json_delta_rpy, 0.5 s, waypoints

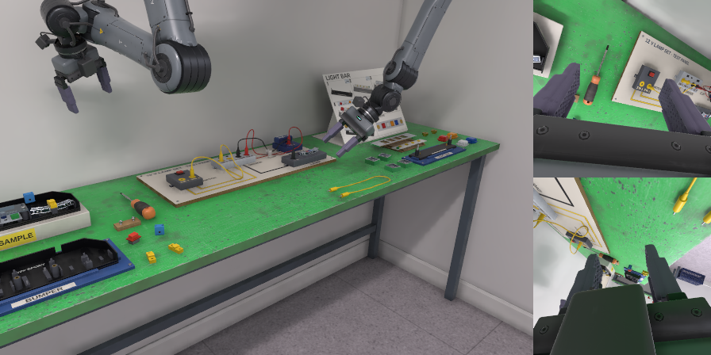R 105 -291 928, 15 72 -68, -81 -30 -50, 54. L 216 367 1098, 36 -19 -91, 45 -82 35, 94. Base. Camera -950 412 1320, 84 -39 -37, -41 -91 2

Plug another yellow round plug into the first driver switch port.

{"right": {"position": {"x": -40.1, "y": -8.7, "z": -60.7}, "rotation": {"roll": 1.2, "pitch": 31.8, "yaw": -8.5}}, "left": {"position": {"x": 0.1, "y": -0.1, "z": 0.0}}}
